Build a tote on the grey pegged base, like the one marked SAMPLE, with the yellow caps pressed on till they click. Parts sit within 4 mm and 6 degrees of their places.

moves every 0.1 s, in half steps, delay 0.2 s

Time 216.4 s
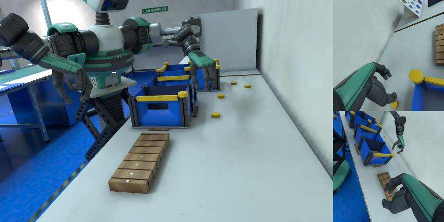C521 R432546408499600500592501540022t515528625i524564626m507565625r490540566l479539560e347512446 L534565463501600496447504585046t515483624i524423626m506423626r490460566l479461559e538514569

L545572541e504522533
L531548526
L514522511
hold
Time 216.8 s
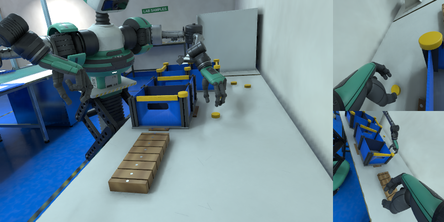C521 R432546408499600500592501540022t515528625i524564626m507565625r490540566l479539560e347512446 L544581471500600498448502585046t515484624i524423626m506423626r490460566l479461559e539520577

L500500500
hold
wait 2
L498508499502498501500t500499500i500501500m500501500
L498520499
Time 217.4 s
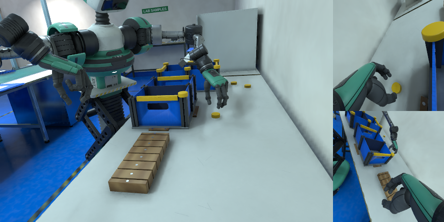C521 R432546408499600500592501540022t515528625i524564626m507565625r490540566l479539560e347512446 L544582472500600498447502585046t515484624i524423626m506423626r490460566l479461559e540520577

L498536499503498499500
L500544500
L500544500
L500534500
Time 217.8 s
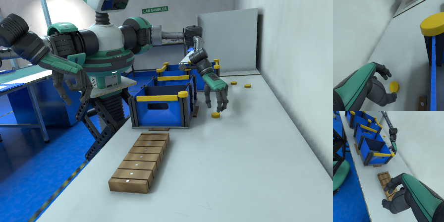C521 R432546408499600500592501540022t515528625i524564626m507565625r490540566l479539560e347512446 L544588471500600500446500584044t516483624i524424626m506424626r490460566l479461559e539523575

L500518500
L499506502
hold
hold
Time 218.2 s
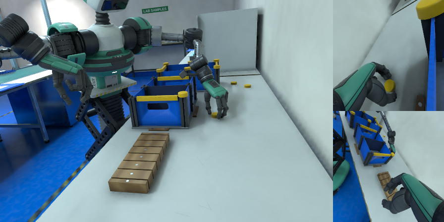C521 R432546408499600500592501540022t515528625i524564626m507565625r490540566l479539560e347512446 L544593471500600500446500584044t516483625i524424626m506424626r490460566l479461559e539525575

L502502501
L503504499499500502500t499497500i500503500m500503500
Lt499495500i500505500m500505500
Li500505500m500505500
Lt500495500i500505500m500505500
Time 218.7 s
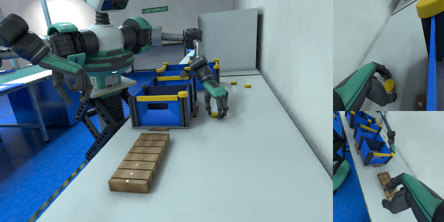C521 R432546408499600500592501540022t515528625i524564626m507565625r490540566l479539560e347512446 L545593471499600499446500584042t515482625i524425626m506425625r490460566l479461559e539525575

Lt500495500i500506500m500505500
Li500506500m500505500
Lt500498500i500506500m500502500
Lt500499500i500503500m501500500
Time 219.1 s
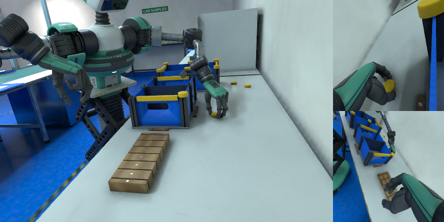C521 R432546408499600500592501540022t515528625i524564626m507565625r490540566l479539560e347512446 L544593471499600499446500584032t515478625i524432626m506430626r490460566l479461559e539525575

Lt501492498i499502499m500503499r500500499
Lt501486497i499504498m500505498r500500497l500500498
L499498502t501482496i499506498m500508497
L499480502t501484496i499507498r500500497l501500497
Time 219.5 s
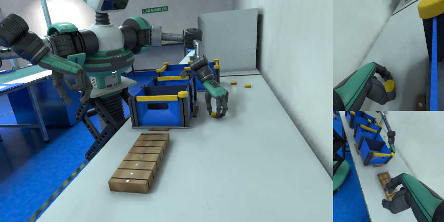C521 R432546408499600500592501540022t515528625i524564626m507565625r490540566l479539560e347512446 L545593471499600499446500584030t515478625i524434626m506431625r490460566l479461559e539525575

L496454502501500498500r500500497e504474505
L488416509501496498500l501499497e505458510
L477390519500492500500t501486497r500500497e507452520
L466374529500488500500e505450526
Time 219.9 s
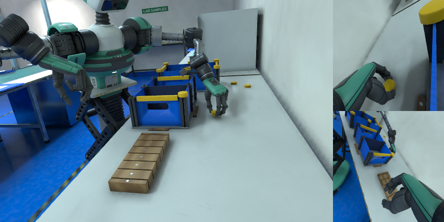C521 R432546408499600500592501540022t515528625i524564626m507565625r490540566l479539560e347512446 L544587472500600500446500584028t515476624i524434625m507431625r490460562l479461556e539521576

L456376539502486501500i499507498r500499497l500500498e503452525
L443386548502484501500e501454526
L434408556502480501500e499460525
L429446560500478500500r500499498l500499498
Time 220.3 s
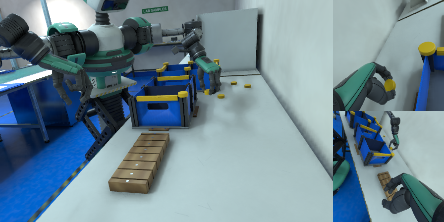C521 R432546408499600500592501540022t515528625i524564626m507565625r490540566l479539560e347513446 L536563478500600499439501579028t515476624i524434625m507431625r490460559l479460554e540511582

L432484559502478501500
L451512543501484503500
L473518521r500499499l500499499
L490516508502496501500
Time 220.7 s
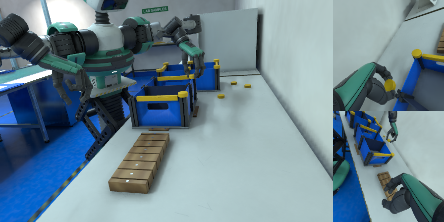C521 R432546408499600500592501540022t515528625i524564626m507565625r490540566l479539560e347512446 L522554490500600499428501570028t515476624i524434625m507432625r490459557l478459551e540509586

hold
hold
hold
hold
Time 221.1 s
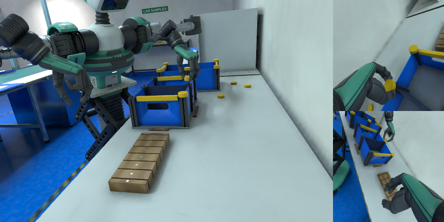C521 R432546408499600500592501540022t515528625i524564626m507565625r490540566l479539560e347512446 L521557491499600499426500568028t515476624i524434625m507432625r490458556l478458551e540509586

hold
L501504498497500501500
L499508497495500501500
L498510499
L499510502496500500500
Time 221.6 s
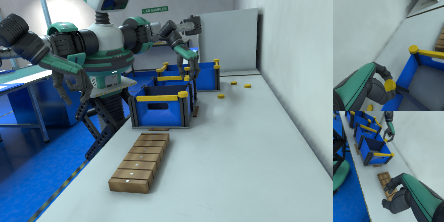C521 R432546408499600500592501540022t515528625i524564626m507565625r490540566l479539560e347512446 L521557491499600498426501568028t515476624i524434625m507432625r490458556l478458551e540510586

L500512500
L500514500
L500512500
L499510502
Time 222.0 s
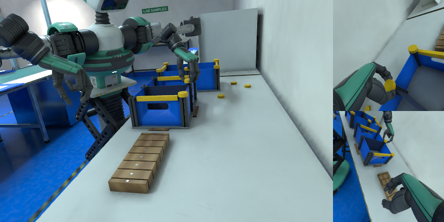C521 R432546408499600500592501540022t515528625i524564626m507565625r490540566l479539560e347512446 L520560491499600496426502568028t515476624i524434625m507432625r490458556l478458551e540511587

L499506502
hold
L500500500
hold
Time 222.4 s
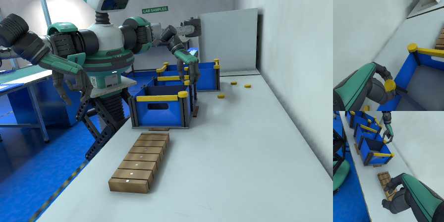C521 R432546408499600500592501540022t515528625i524564626m507565625r490540566l479539560e347512446 L520561491499600496426502568028t515476624i524434625m507432625r490458556l478458551e540512587

Lt501487497i499505499m499506498r500499499
Lt500495499i500502499m500503499r500499500
L500498500t500501500i500499500m500499500r500501500
Lt500501500i500499500r500501500
L500498500t500502500i500498500m500498500
Li500498500m500498500
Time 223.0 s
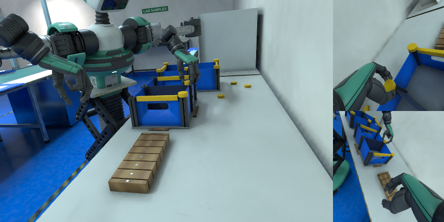C521 R432546408499600500592501540022t515528625i524564626m507565625r490540566l479539560e347512446 L520561491499600496426502568031t515478624i524433625m506431625r490458556l478458551e540512587

Lt500501500
hold
Lt500501500i500497500m500499500r500501502l500501501
L500492500t500505500i500492500m500494500r500501503l501502505
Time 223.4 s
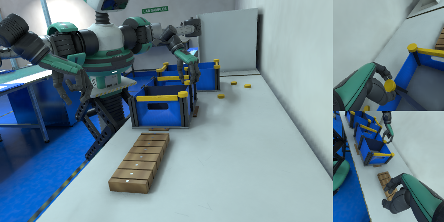C521 R432546408499600500592501540022t515528625i524564626m507565625r490540566l479539560e347512446 L520561491499600496426502568034t515479624i524431625m506429625r490458556l478458551e540512587

L500482500r500501507l500501504
L504474498l501502504
L510470492498500496500r500501504l500501504e499482497
L521476485495500492500r500500502l501501504
